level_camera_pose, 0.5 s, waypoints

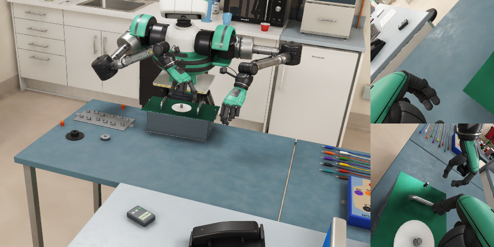R 32 743 1740, 0 100 0, 87 0 -49, 96, tips 15 -12 123, 24 104 125, 6 106 125, -10 40 66, -21 39 60. L 219 779 1607, 0 100 -1, 54 0 84, 23, tips 15 -28 125, 24 -66 125, 6 -66 126, -10 -40 66, -22 -39 60. Base. Camera 1750, 3 45 89, 100 -6 0
R508686685500600500587500451096t500500500i500500500m500500500r500500500l500500500 L555695652500600499554500584023t500500500i500500500m500500500r500500500l500500500 B500500500

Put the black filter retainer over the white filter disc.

R495682681500600500587500451071t500515501i500485501m500479500l500501499 L555695652501600499554500584023i500500501r500500499
